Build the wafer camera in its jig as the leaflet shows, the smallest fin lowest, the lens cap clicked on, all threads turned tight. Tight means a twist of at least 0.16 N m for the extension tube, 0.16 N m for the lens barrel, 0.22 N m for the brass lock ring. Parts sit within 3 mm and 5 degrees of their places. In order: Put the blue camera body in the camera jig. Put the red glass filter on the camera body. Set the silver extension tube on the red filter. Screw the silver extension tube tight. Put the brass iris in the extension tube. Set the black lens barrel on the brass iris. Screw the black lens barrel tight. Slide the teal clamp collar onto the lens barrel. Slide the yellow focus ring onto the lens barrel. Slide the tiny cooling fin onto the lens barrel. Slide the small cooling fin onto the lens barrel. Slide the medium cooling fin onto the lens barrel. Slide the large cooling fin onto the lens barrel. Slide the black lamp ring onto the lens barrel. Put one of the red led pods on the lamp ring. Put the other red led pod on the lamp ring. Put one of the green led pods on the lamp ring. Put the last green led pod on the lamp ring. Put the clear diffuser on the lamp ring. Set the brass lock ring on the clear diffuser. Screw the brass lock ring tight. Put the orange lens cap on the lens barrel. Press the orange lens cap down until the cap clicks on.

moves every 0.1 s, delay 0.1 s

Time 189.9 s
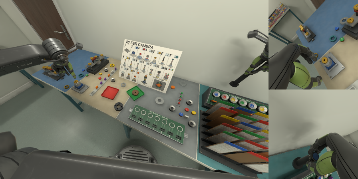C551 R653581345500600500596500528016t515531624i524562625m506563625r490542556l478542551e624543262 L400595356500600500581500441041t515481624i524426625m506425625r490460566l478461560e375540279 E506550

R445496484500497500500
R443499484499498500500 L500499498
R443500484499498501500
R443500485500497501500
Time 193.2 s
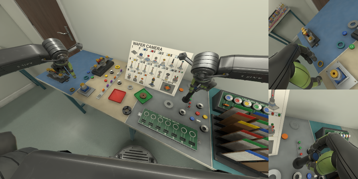C551 R577595326500600500591500541016t515531624i524562625m505563625r490543556l478542550e612531274 L399595357499600500581500441041t515481624i524426625m506425625r490460566l478461560e372540281 E506550

B521556499
B522560499
B523561499
B524563499
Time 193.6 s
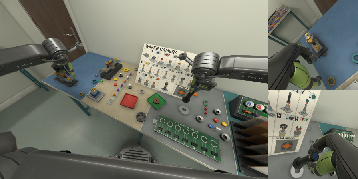C551 R577595326500600500591500541016t515531624i524562625m505563625r490543556l478542550e615531273 L399595357500600500581500441041t515481624i524426625m506425625r490460566l478461560e375540279 E506550

B524563500
B524564500
B523562499
B522560499
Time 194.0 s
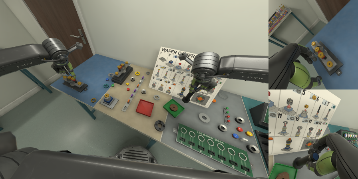C551 R577595326500600500591500541016t515531624i524562625m505563625r490543556l478542550e612531274 L400595357500600500581500441041t515481624i524426625m506425625r490460566l478461560e372540281 E506550

B521556499
B520553499
B518547499
B516542500
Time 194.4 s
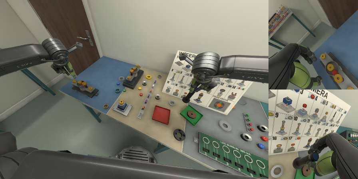C551 R578595326500600500591500541016t515531624i524562625m505563625r490543556l478542550e614531273 L400595356500600500581500441041t515481624i524426625m506425625r490460566l478461560e374540280 E506550

B513536500
B511530500
B508523500
B506515500
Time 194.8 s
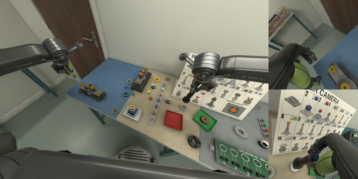C551 R578595326500600500591500541016t515531624i524562625m505563625r490543556l478542550e615531272 L400595356500600500581500441041t515481624i524426625m506425625r490460566l478461560e375540279 E506550

B503507500
hold
hold
hold
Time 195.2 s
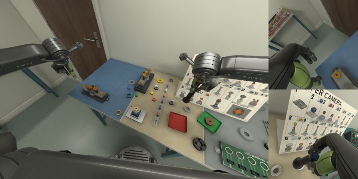C551 R578595326500600500591500541016t515531624i524562625m505563625r490543556l478542550e616531272 L400595356500600500581500441041t515481624i524426625m506425625r490460566l478461560e376540279 E506550

hold
hold
hold
hold
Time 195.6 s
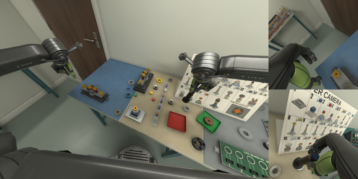C551 R577595326500600500591500541016t515531624i524562625m505563625r490543556l478542550e615531273 L400595357500600500581500441041t515481624i524426625m506425625r490460566l478461560e375540279 E506550

hold
R501498498
R497492498500498500500
R491487498500494500500
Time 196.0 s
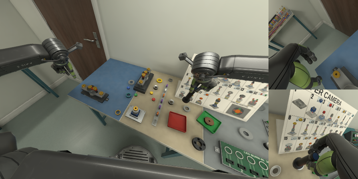C551 R577595326500600500591500541016t515531624i524562625m505563625r490543556l478542550e615531273 L400595357500600500581500441041t515481624i524426625m506425625r490460566l478461560e375540279 E506550

R476488495500482500500
R461491492500470500500
R451495490500463500500
R448498489500461501500
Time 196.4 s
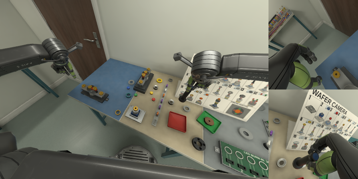C551 R567590324501600500578500563016t515531624i524562625m505563625r490543556l478542550e614529273 L400595357500600500581500441041t515481624i524426625m506425625r490460566l478461560e375540279 E506550

R447500489500460501500e491495509
R447499489500460501500e490495510
R447498489500459501500e489497511
R446499489500459501500e488500513
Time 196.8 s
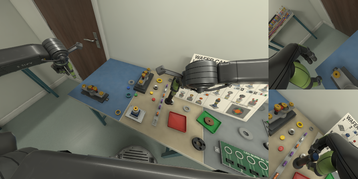C551 R544590321501600500529500596016t515531624i524562625m505563625r490543556l478542550e610527278 L400595357500600500581500441041t515481624i524426625m506425625r490460566l478461560e375540279 E506550

R447499489500460501500e486501515
R447499490499460502500e485502516
R447499490499460502500e482503518
R450499490500461501500e480504519
